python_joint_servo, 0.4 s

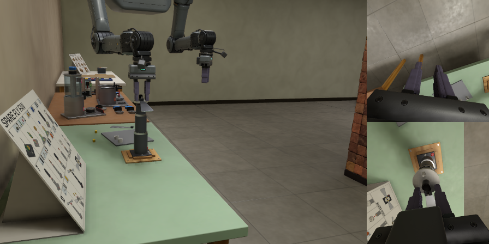R joints 16 -3 -5 80 -8 -98 -155, 517 -180 243, -2 0 -100, 19 98 0, 28. L joints -29 3 -2 129 9 -101 -139, 264 257 274, -1 0 -100, 74 -67 0, 27. Torso joints 675. Base. Camera 1653 -607 438, -86 46 -23, 47 88 3
right.servo_j([0.279, -0.048, -0.089, 1.403, -0.143, -1.709, -2.707])
right.gripper.move(0.028)
left.servo_j([-0.501, 0.053, -0.029, 2.259, 0.165, -1.764, -2.422])
left.gripper.move(0.027)
torso.move(0.675)
base.move(0.000, 0.000, 0.000)

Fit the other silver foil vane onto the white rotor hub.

right.servo_j([0.279, -0.049, -0.089, 1.408, -0.144, -1.714, -2.707])
right.gripper.move(0.031)
